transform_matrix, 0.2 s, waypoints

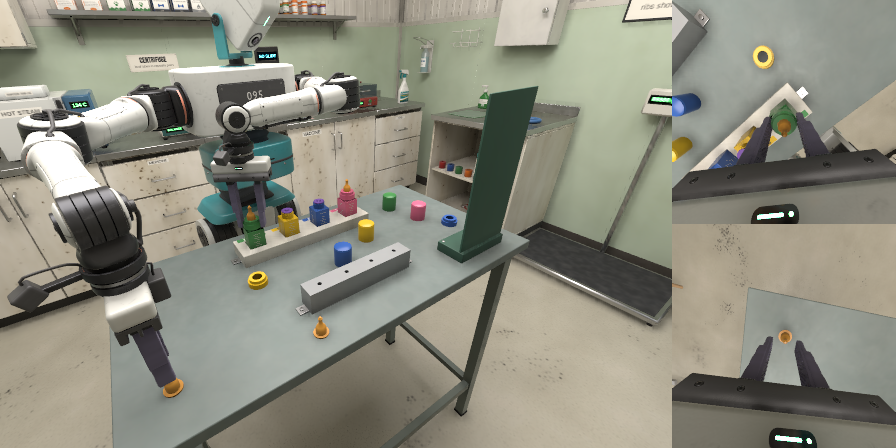R 578 -445 67, 0 0 -100, -100 8 0, 42. L 319 -148 103, 0 0 -100, -65 -76 0, 46. Base. Camera 1004 -437 485, -67 56 -49, 65 76 -3
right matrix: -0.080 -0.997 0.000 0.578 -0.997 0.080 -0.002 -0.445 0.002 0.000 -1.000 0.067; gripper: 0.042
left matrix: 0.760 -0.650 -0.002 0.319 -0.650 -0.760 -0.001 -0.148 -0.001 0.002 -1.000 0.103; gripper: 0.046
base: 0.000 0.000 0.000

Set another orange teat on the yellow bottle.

right matrix: -0.081 -0.997 0.001 0.579 -0.997 0.081 -0.002 -0.445 0.002 -0.001 -1.000 0.067
left matrix: 0.803 -0.596 -0.001 0.319 -0.596 -0.803 -0.006 -0.148 0.003 0.005 -1.000 0.103; gripper: 0.035
